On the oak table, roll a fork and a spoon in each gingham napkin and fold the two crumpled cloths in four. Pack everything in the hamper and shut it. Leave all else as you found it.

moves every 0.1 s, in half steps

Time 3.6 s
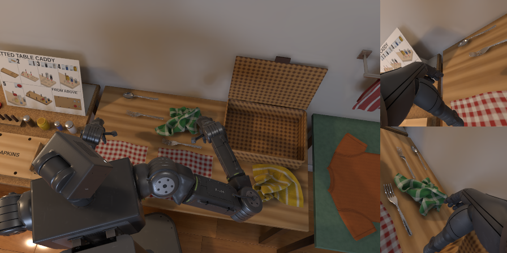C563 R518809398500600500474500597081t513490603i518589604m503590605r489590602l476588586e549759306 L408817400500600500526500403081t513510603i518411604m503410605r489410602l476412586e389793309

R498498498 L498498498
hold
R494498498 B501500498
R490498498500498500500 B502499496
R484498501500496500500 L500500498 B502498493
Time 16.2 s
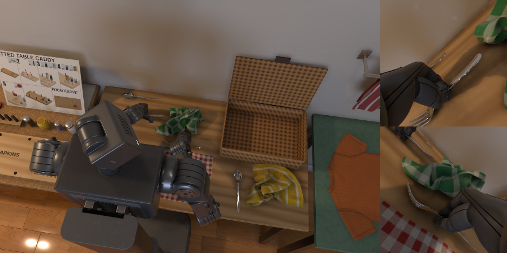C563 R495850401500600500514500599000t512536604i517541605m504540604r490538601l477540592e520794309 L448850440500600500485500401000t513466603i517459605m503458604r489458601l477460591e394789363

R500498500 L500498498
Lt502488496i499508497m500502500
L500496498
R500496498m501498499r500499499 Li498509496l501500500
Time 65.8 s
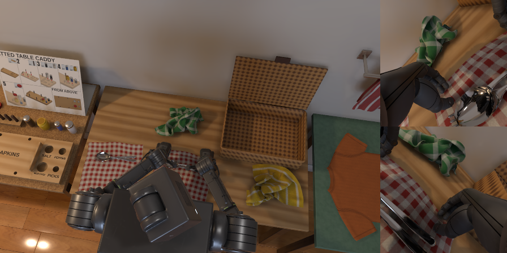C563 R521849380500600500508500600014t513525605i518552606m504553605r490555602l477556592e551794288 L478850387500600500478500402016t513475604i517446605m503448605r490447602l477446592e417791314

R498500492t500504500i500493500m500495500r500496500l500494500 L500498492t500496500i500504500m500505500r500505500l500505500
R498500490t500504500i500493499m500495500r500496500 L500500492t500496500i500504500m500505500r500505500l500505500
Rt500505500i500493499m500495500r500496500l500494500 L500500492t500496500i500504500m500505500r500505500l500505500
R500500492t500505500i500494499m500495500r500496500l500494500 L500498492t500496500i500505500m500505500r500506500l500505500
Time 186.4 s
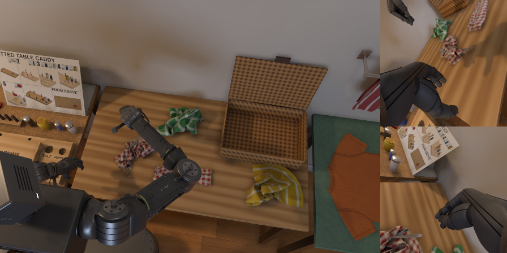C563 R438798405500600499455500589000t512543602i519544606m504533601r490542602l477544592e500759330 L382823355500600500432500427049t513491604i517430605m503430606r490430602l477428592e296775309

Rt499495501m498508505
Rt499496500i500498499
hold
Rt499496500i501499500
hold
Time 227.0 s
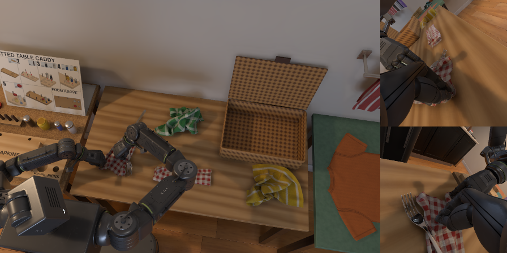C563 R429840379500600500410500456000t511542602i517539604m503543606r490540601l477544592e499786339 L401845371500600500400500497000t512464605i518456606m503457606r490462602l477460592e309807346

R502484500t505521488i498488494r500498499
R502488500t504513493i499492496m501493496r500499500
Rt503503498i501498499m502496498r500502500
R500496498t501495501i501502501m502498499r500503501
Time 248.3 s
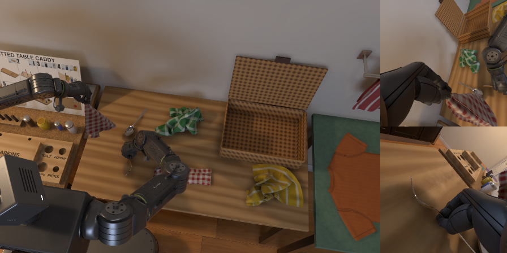C563 R435850383499600500400499493000t511538602i516542605m503543603r490537601l477539591e492770332 L405757404500600501419501441000t512463605i518456606m503457606r490462602l477460592e315729369

hold
Rl499501500
Rl501500500
Rl501500500
hold
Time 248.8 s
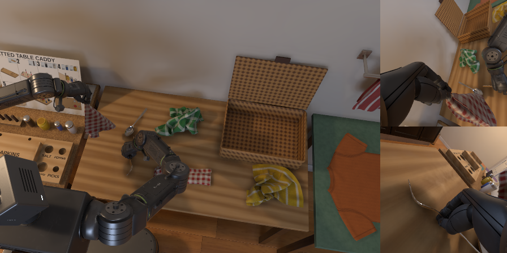C563 R435850383499600500400499493000t511538602i516542605m503543603r490537601l477541591e492770332 L405757404500600501419501441000t512463605i518456606m503457606r490462602l477460592e315729369

hold
R502486498
R504474498
R510458498
R514452499500502500500e528472501
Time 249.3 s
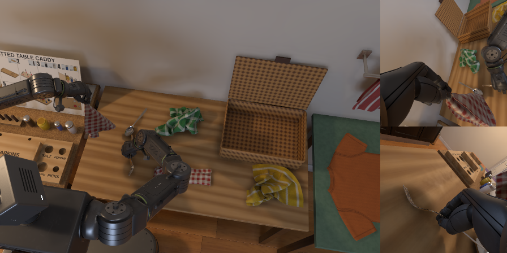C563 R435847383500600500400500493000t511538602i516542605m503543603r490537601l477541591e494769332 L405757404500600500419501441000t512463605i518456606m503457606r490462602l477460592e315729369

R522456503500512500500e532472495
R530468505500524502500e535478486
R538480506500534504500t503507497i500492497m500499500r500501501
R542488508502538504500t503502500i501495499m500500501
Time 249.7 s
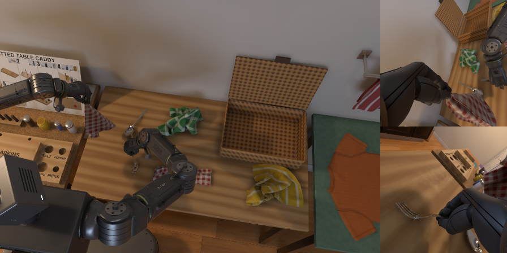C563 R439841384499600500400499503000t511538602i517542605m503543604r490538601l477541591e500765330 L405757404500600500419501441000t512463605i518456606m503457606r490462602l477460592e315729369

R546492510502540504500
R546494510502540504500i500494498
R548494510500540504500t502506499i499494498m500498500
R546494510502540506500t502506498 L498498498
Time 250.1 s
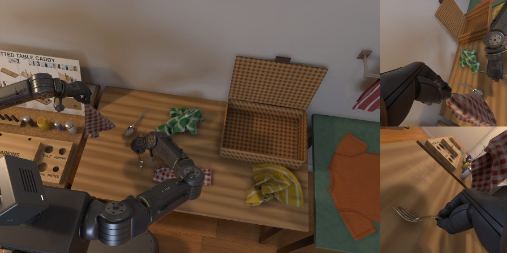C563 R447840386497600502403497525000t511535603i518541605m503543604r490539602l477541591e505764325 L405757404500600501419501441000t512463605i518456606m503457606r490462602l477460592e315729369

R546494510502540504500
R546494510502540504500t503507498i499494498
R546496510502540504500
R544496510502540504500
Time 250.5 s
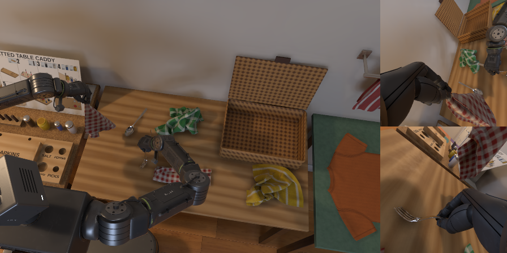C563 R454839388495600503411494546000t511536603i517541605m503542605r490538602l477541591e509762320 L405757404500600501419500441000t512463605i518456606m503457606r490462602l477460592e315729369

R547496512502540504500e519486483
R545494512502540504500i500493497m500498499
R543494512502540504500
R540496510502540504500
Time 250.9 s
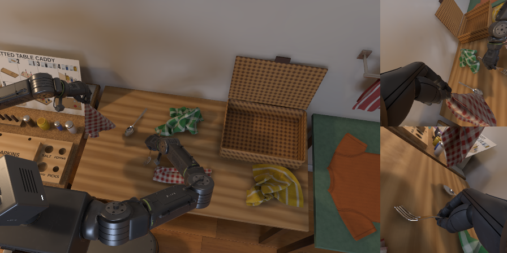C563 R462839390494600506424492564000t511536603i518541605m503542605r490538602l477541591e513760317 L405757404500600501419500441000t512463605i518456606m503457606r490462602l477460592e315729369

R538500510504540502500
R536500510504540502500t502506498
R535500510506540502500
R533500511506540502500
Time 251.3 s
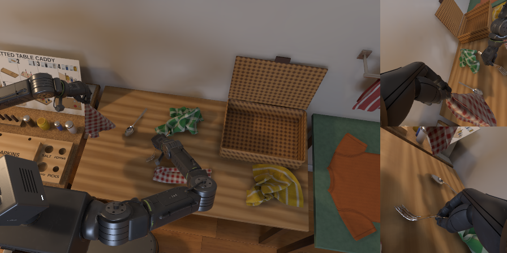C563 R468839392494599509440489579000t511536603i519541605m503542605r490538602l477541591e515759314 L405757404500600501419500441000t512463605i518456606m503457606r490462602l477460592e315729369

R533502511506540502500
R533502511506540502500
R533502513506540502500t502507497
R533502513506542502500t503509496i498492497m501498499
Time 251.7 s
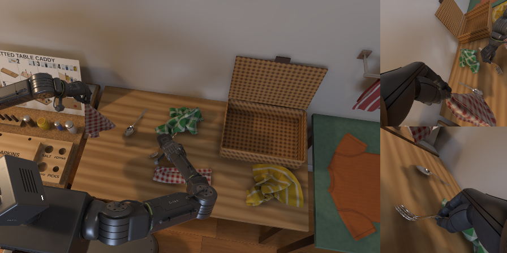C563 R473840394495599513458486590000t511537603i519541605m503542605r490538602l477541591e514764309 L405757404500600501419500441000t512463605i518456606m503457606r490462602l477460592e315729369

R535502512506542502500t503511495i498491496m501497498r500499500
R535502510506542502500t503512495i498489496
R535502510506540502500t503514494i498488495m500496498r500499499
R535502512506540502500t504516493i498487494r500498499
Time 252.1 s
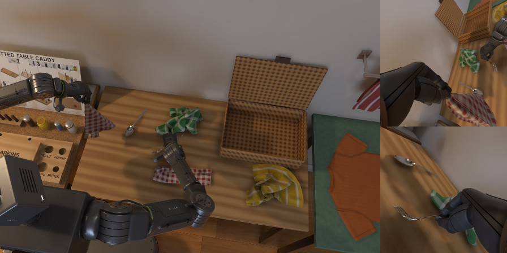C563 R479840397497599517480483597000t511538603i519539605m503542604r490538601l477541591e511771303 L405757404500600500419500441000t512463605i518456606m503457606r490462602l477460592e315729369

R533502513504540500500i497490495
R533504513504540500500t504516493m501495498
R531506511504540500500i498490495
R526510509506540502500i499489495
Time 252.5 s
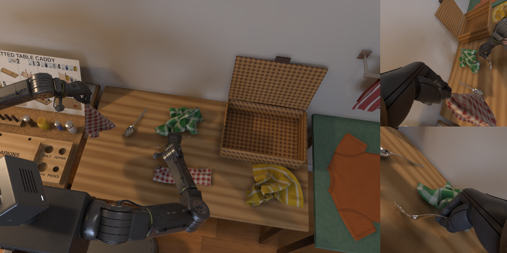C563 R484841399500598519501481598000t510540602i517539604m504543605r490536601l477541591e507777300 L405757404500600501419500441000t512463605i518456606m503457606r490462602l477460592e315729369

R522520505504530500500
R514532503
R508534502
R502532500t504508497i499492497m500496498
